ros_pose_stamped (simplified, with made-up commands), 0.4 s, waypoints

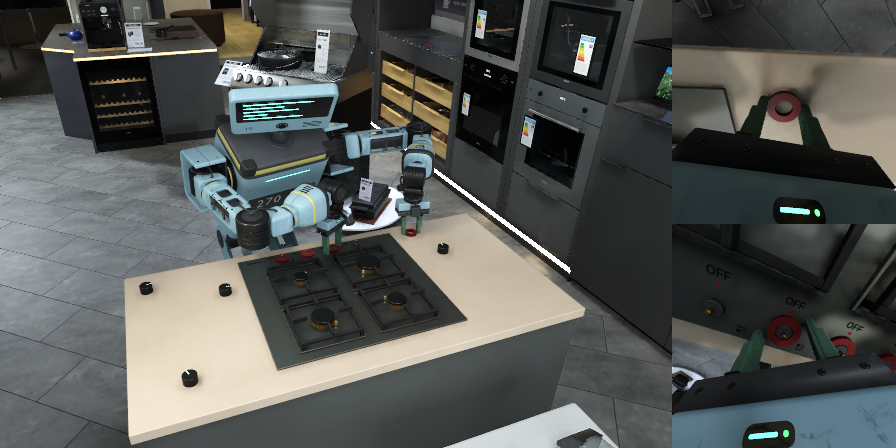R 348 57 889, 0 0 -100, 35 -94 0, 58. L 408 354 884, 1 0 -100, 42 91 0, 43. Base. Camera 1586 -764 1812, -72 49 -49, 56 83 0
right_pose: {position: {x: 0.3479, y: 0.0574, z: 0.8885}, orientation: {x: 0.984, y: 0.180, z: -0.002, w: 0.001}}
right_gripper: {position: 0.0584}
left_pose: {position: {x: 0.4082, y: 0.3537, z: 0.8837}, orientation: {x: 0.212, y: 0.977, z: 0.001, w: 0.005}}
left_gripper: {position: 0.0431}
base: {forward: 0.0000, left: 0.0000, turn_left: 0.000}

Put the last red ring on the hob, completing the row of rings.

right_pose: {position: {x: 0.3588, y: 0.0379, z: 0.9285}, orientation: {x: 0.984, y: 0.180, z: -0.004, w: 0.004}}
right_gripper: {position: 0.0534}
left_pose: {position: {x: 0.4052, y: 0.3315, z: 0.9137}, orientation: {x: 0.212, y: 0.977, z: 0.001, w: 0.005}}
left_gripper: {position: 0.0303}
base: {forward: 0.0002, left: 0.0003, turn_left: 0.000}
